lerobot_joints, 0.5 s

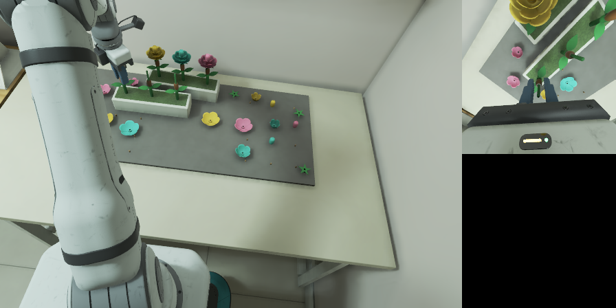R joints -20 39 89 -1 49 61, 628 200 125, 3 0 -100, -65 -76 -2, 20. Torso joints 495. Base. Camera 13 -130 738, 54 -2 -84, 9 -99 8
{"j1.pos": -19.7, "j2.pos": 39.4, "j3.pos": 89.5, "j4.pos": -0.9, "j5.pos": 49.3, "j6.pos": 60.8, "grip.pos": 18, "t1.pos": 495.3, "forward.pos": 0.0, "left.pos": 0.0, "turn_left.pos": 0.0}

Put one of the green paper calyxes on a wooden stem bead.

{"j1.pos": -19.7, "j2.pos": 37.3, "j3.pos": 88.4, "j4.pos": -0.8, "j5.pos": 52.5, "j6.pos": 60.7, "grip.pos": 20, "t1.pos": 495.4, "forward.pos": 0.1, "left.pos": 0.0, "turn_left.pos": 0.0}
